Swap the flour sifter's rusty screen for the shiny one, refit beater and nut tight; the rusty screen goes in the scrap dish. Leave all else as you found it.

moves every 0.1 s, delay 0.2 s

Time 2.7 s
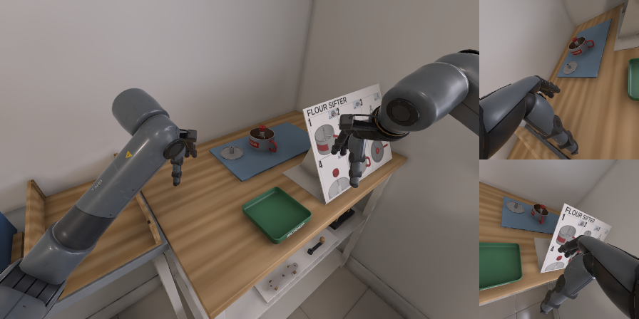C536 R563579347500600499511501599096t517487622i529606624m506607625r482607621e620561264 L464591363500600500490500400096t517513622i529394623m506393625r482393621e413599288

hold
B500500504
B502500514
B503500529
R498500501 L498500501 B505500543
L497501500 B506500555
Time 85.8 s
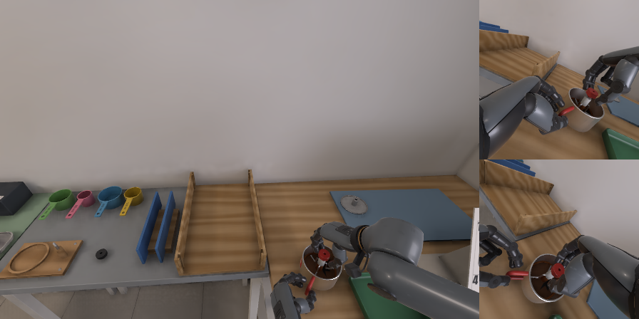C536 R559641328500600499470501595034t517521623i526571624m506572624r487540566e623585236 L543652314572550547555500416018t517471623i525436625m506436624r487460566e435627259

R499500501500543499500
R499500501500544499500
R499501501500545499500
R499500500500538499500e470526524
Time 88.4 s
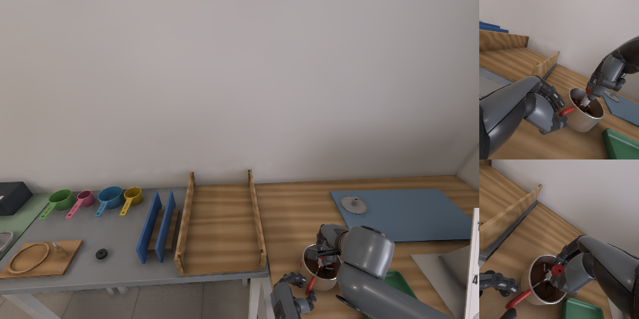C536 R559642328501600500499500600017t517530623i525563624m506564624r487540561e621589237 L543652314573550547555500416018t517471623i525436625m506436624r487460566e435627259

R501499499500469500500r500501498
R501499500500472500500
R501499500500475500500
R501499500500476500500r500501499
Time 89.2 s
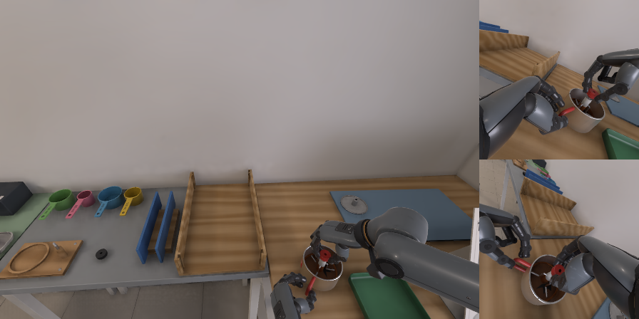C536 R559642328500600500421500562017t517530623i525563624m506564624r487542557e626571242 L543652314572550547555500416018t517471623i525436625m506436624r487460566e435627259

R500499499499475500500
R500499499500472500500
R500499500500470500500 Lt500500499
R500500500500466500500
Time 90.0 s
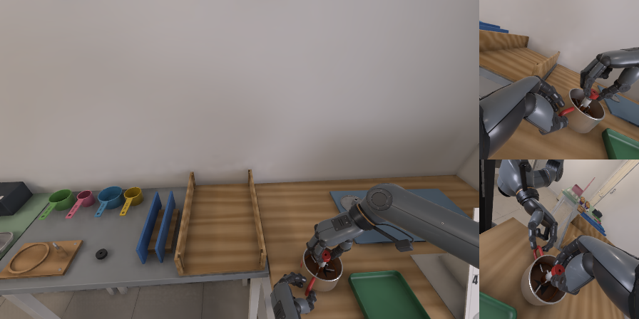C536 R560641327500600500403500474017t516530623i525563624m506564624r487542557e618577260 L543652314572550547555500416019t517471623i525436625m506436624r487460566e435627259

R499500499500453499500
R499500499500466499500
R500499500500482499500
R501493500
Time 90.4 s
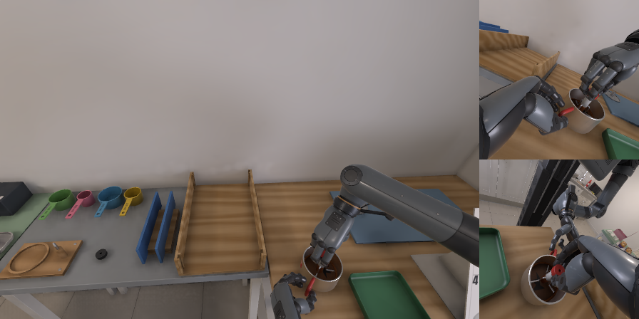C536 R560641327499600500438499422017t516530623i525563624m506564624r487542557e610579272 L543652313572550547555500416019t517471623i525436625m506436624r487460566e436627259

R500487500500499499500
R500486500
R500488500t507536482r500501499
R500492500
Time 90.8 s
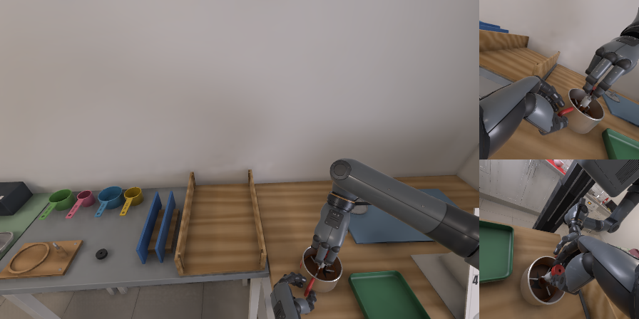C536 R560637328500600500442500418017t516530623i525563624m506564624r487542557e609577273 L543652314572550547555500416018t517471623i525436625m506436624r487460566e435627259

hold
hold
hold
R504500503500506500500t504533486i499482493m500482492 L500499500t500506500i501494500m500493500
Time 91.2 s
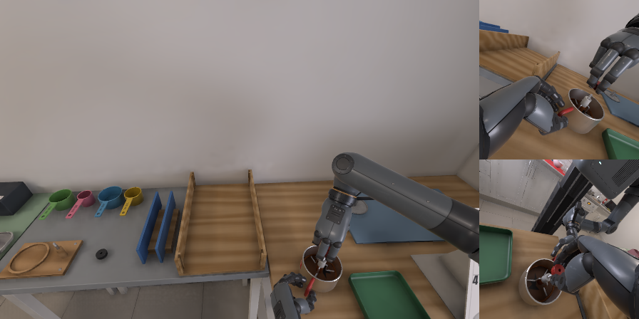C536 R560635328500600500442500418017t518530623i525563624m506564624r486543556e610577273 L543652314573550547555500416018t517471623i525436625m506436624r487460566e435627259

R509500507500513500500t504530487i499483493m500483493e505496496 L500497500t500511500i501488500m500488500
R514501511500520500500t503529488i499484494m500484493e508495492 L498487498t500512500i501487500m500487500
R517502513500525500500t503528489m500485494 L497477497500501501500
R519502514500528501500t503527490i499485495 L499473498500505505500
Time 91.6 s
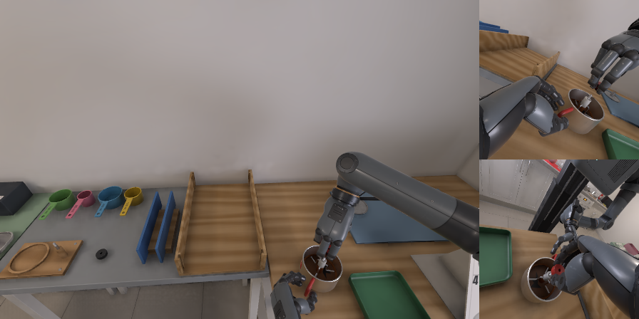C536 R563635330501600500429500430017t518530623i525563624m506564624r486543556e611575271 L543650313573550547555500416038t517480623i526426625m506426625r487460566e435627259

R518501514500528501500i499486495m500486494 L503475502501510510500i500499500
R519502514500528500500t503527490 L507482507501515515500
R519502515500528500500 L510490510501518519500e499488530
R519502515500528500500t503526490 L511493511501519520500e501485534
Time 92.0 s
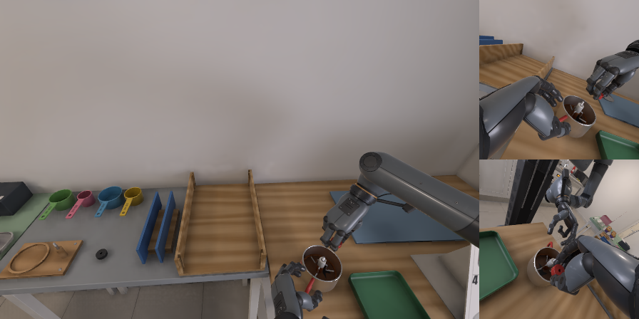C536 R571636336500600499406500465018t517529623i525563624m506564624r486543556e616575266 L544640314571560538542507410045t517484623i526422625m506422625r487460566e433625264

R519501515501529500500i499487495 L512493511501520520500e504483534
R519502514501528500500 L512493510501520520500e506481533
R518501514501528500500 L512493510501519521500e509479533
R518501515500528500500 L512494511501519521500e512477533
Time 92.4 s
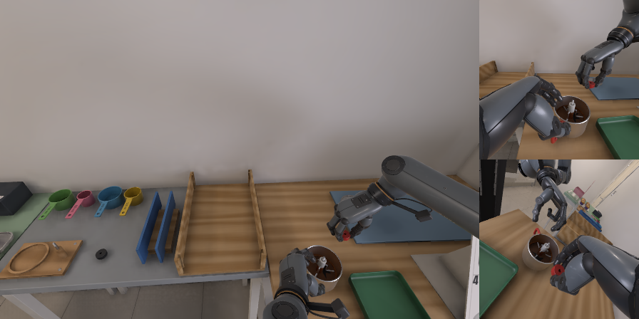C536 R579637342500600499400500503018t517529623i525563624m506564624r486543556e619574260 L548638317560577522514516402045t517484623i526422625m506422625r487460566e435618278

R519502515500528500500 L512494511501519520500e513475532
R519503514501528500500 L512494511501519520500
R518502514501528500500e506491491 L513494510501520520500
R518501514500528500500 L513494509501520520500
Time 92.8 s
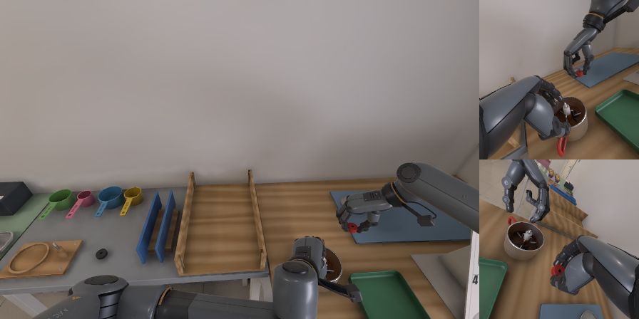C536 R587638348500600499410501544018t517529623i525563624m506564624r486543556e622572255 L553636321538592509481517403045t517484623i526422625m506422625r487460566e441607292

R519501514501528500500 L512494509501518519500
R519502514501528500500 L510495508501515516500
R518503514500528500500 L508496506500512512500
R517507515500527500500 L505497504500507507500
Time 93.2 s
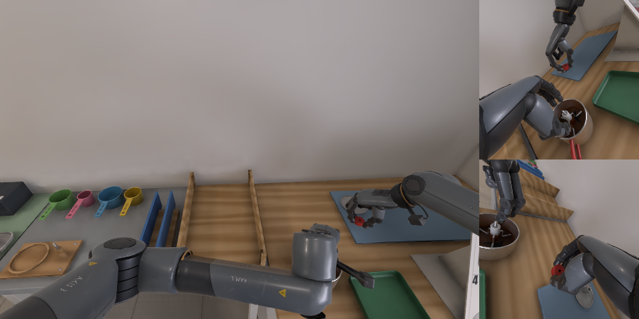C536 R596639356499600499441500581018t517529623i525563624m506564624r486543556e624569252 L558634326509600503448507415045t517484623i526422625m506422625r487460566e450596301

R518513515501526499500 L502498502500503503500
R517523513500523499500
R514532512500518499500
R510529509501512499500
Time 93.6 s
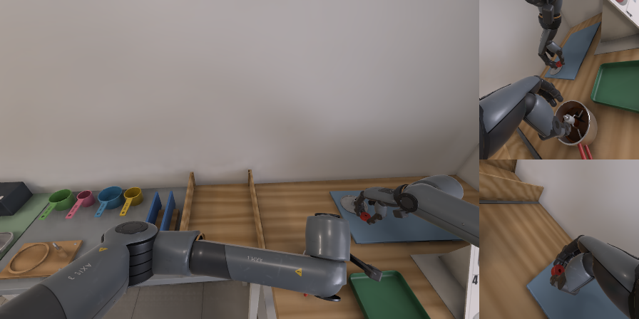C536 R603643361499600500472500596018t517529623i525563624m506564624r486543556e622572254 L559633327502600503442503418045t517484623i526422625m506422625r487460566e453593303

R506523504500507499500
R502518501
R500516500 L499500499
R500511500501500500500
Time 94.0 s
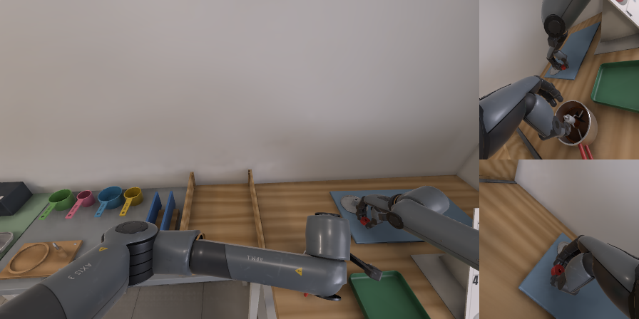C536 R607654364500600499488501599018t517529623i525563624m506564624r486543556e619579256 L559633327502600503442503418045t517484623i526422625m506422625r487460566e453593302

R500505500
hold
hold
hold
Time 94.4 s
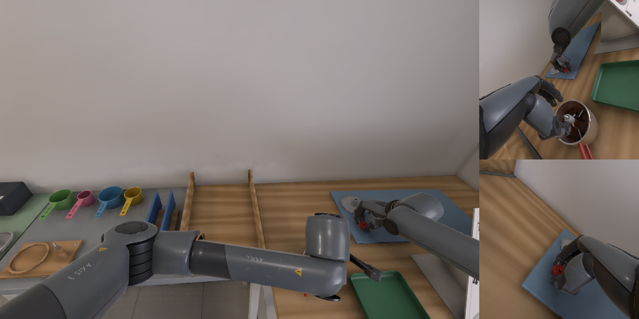C536 R607658364500600500488500599018t517529623i525563624m506564624r486543556e619581256 L559633327502600503442503418045t517484623i526422625m506422625r487460566e453593303

R500500500500501500500t501513496i500493498m500493497 L500508501t500495500i500505500m500505500
Rt499500500i500499500m500499500 L499517502
Rt500499500i500501500m500501500 L499522503t500495500i500505500m500505500
R500500500500499500500t500499500i500502500m500502500 L499522503t500496500i500505500m500505500e499505497
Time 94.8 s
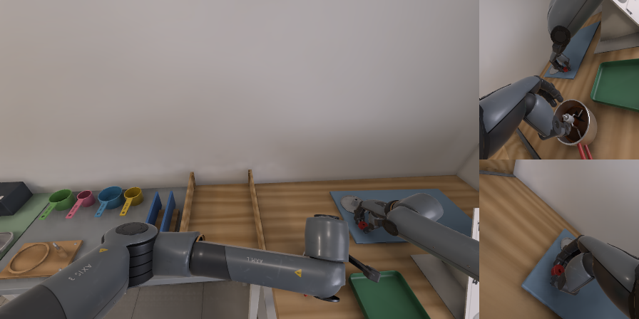C536 R607658364500600500489500599020t517528623i525563624m506564624r486543556e619581256 L559637327502600503442503418039t517481623i526425625m506425625r487460566e453594302

R499499500t501499500i500503500m500502500 L499521503t500497500i500505500m500505500e499504498
R499496500t500498500i500503500m500503500 L499517502t500497500i500505500m500505500
R500487499t500492500i501509500m500508500r500499504 L499510501t500497500i500505500m500505500
R501478499t500489500i501511500m500511500r500499505 Lt500497500i500505500m500505500
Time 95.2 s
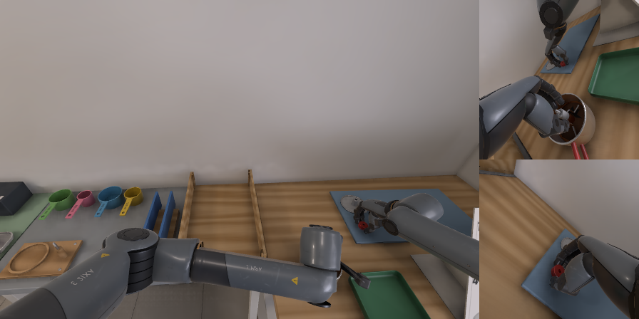C536 R607657364500600500488500599024t517526623i525566624m506567625r486543556e619580256 L559646328502600503442503418029t517477623i526431625m506431625r487460566e452596301

R500475500t500491500r500499505 Lt500496500i500505500m500505500
R499477500r500499505e505485499 L500500499t500496500i500505500m500505500
R500485500r500499505 Lt500496500i500505500m500505500
R500493500r500499504 Lt500496500i499505500m500505500
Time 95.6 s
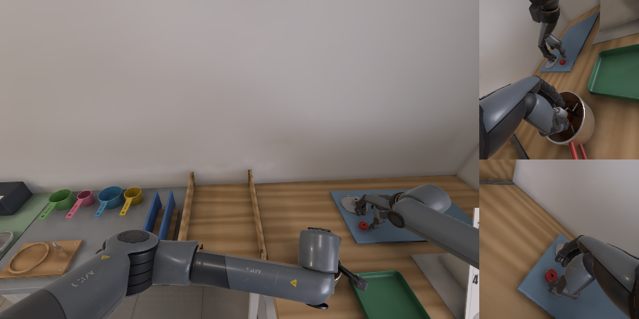C536 R607647364500600500488500599045t517516623i526577624m506578625r487541563e621575255 L559647329502600503442504418018t517473623i525438625m506438625r487460566e452597300

Lt500496500i499505500m500505500
Lt500496500i499506500m500501500
Rr500500501 Lt500498500i500501499
L500499499t500495498i500503498m500504498
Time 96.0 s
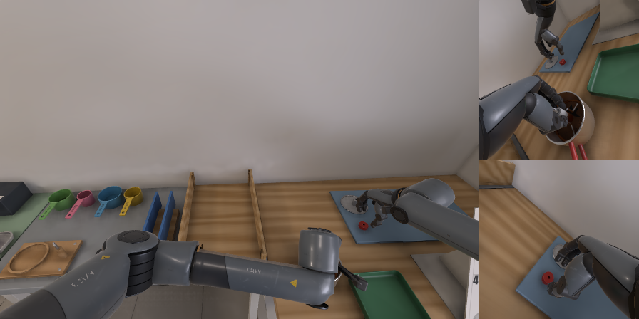C536 R607646364500600500488500599046t517515623i526577624m506578625r487540566e622574255 L559647329502600503442504418011t517470624i524442626m506441625r487460566e452597300

L500492500t501490497i500506497m500507497r500500497
L500484500
L499478500r500500497
L500476500r500500497
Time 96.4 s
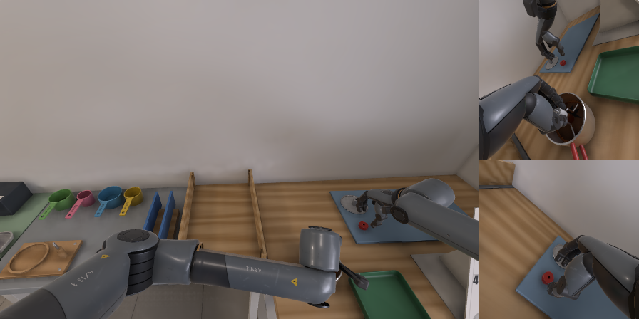C536 R607646364499600500488500599046t517515623i526577624m506578625r487541567e622574255 L559643329502600503442503418009t517469623i524443624m506442625r487460564e452596301

L500476500r500500497
L500476500t501490497i500504499r500500497
L499480500e501490505
L500485500r500499497
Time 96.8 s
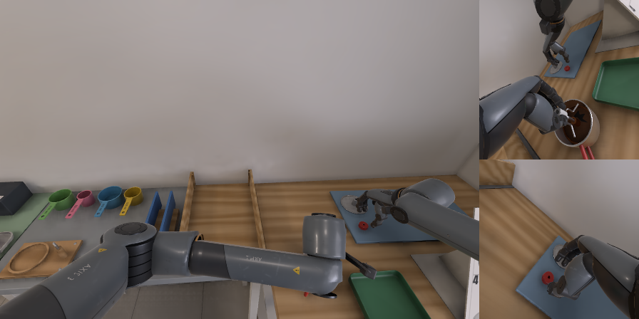C536 R607646364499600500488500599046t517515623i526577624m506578625r487541567e622574255 L559632328502600503442504418009t517468623i524443624m506442625r487460560e452593303

L500492500
hold
L500499500i500505498r500499498
L500499500
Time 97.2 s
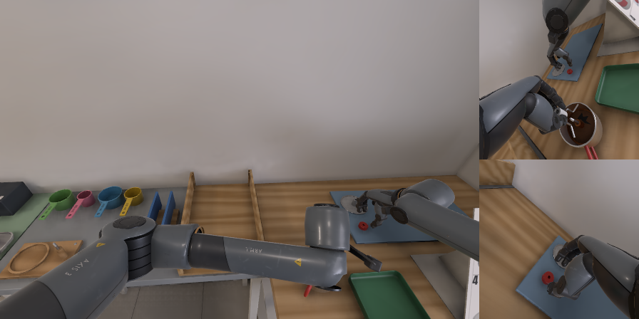C536 R607646364499600500488500599046t517515623i526577624m506578625r487541567e622574255 L559629329502600503442503418009t517468623i524443624m506442625r487459558e452591304

Lt501489497r500499499
hold
L499500501
L497500510500501500500m500506497
R499498499 L493500521500502500500
